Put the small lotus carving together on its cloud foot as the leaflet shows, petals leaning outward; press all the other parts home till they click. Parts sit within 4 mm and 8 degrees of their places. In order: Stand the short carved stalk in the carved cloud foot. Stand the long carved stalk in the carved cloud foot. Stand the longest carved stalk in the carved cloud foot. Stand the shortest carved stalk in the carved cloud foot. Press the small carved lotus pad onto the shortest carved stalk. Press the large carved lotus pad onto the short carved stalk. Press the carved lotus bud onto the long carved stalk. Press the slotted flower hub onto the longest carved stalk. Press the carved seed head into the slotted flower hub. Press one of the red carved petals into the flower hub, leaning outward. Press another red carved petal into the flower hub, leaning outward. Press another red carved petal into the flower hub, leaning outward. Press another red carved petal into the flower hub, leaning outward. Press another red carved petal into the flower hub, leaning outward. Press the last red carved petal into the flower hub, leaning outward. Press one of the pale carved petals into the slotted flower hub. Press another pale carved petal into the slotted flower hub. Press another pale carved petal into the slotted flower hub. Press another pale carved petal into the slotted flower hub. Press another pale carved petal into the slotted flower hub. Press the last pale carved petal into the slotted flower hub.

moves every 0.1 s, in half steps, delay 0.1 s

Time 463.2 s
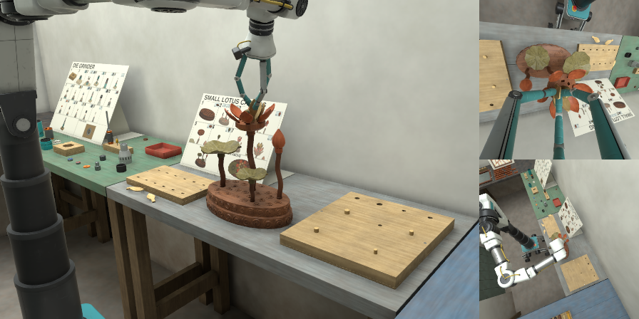C518 R508560538490593535473464589001t500487699i504502700m496501700e469487435

R496510504
R496512501
R496512501
hold
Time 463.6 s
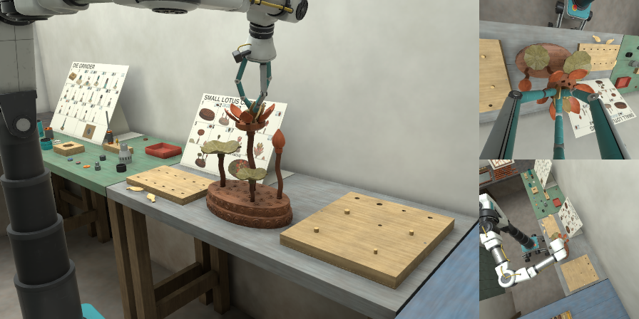C518 R508562538490593535474464589001t500487699i504502700m496501700e470488436

R496504501
hold
hold
hold
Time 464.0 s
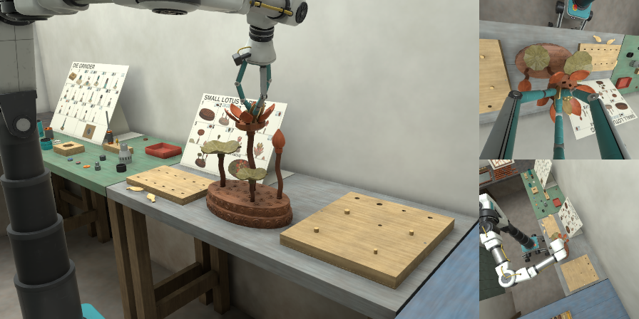C518 R508563538490593535473464589001t500487699i504502700m496501700e470488436

Rt500495500i503503500m497503500
Rt500496499
Rm496503500
Rt500497500
Rt500497501
